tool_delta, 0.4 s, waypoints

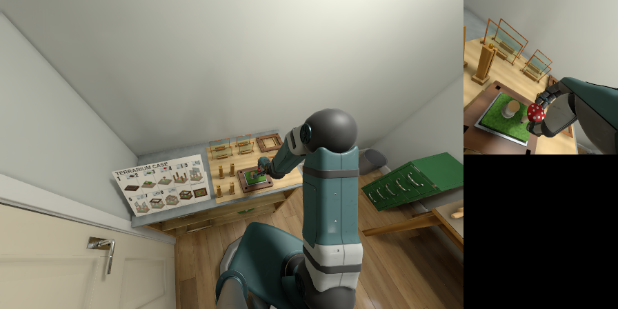R 170 788 423, -1 100 0, -4 0 100, 38, tips 15 19 125, 24 72 125, 6 72 125. Base. Head 28 56. Camera 1756, 0 83 56, 100 0 0

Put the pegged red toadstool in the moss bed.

R499500505499500501485t500506499i499498499m500498499 E499500
